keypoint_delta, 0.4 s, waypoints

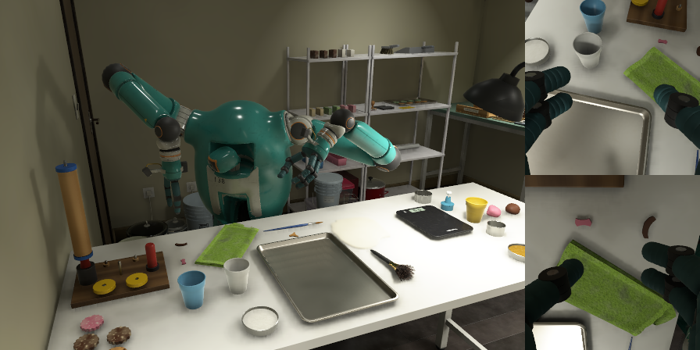R -279 478 1116, -1 100 0, -37 -1 93, 46, tips 0 -32 145, 12 31 147, -12 31 146. L 69 386 1078, -69 61 -39, -48 1 88, 65, tips 0 42 145, 12 -40 146, -12 -40 146. Base. Camera 652, -1 33 94, 100 3 0

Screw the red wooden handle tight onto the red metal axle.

R500500500501500496498500505t500500500i500500500m500500500 L499500501499500503503500495t500500500i500500500m500500500 B506447534
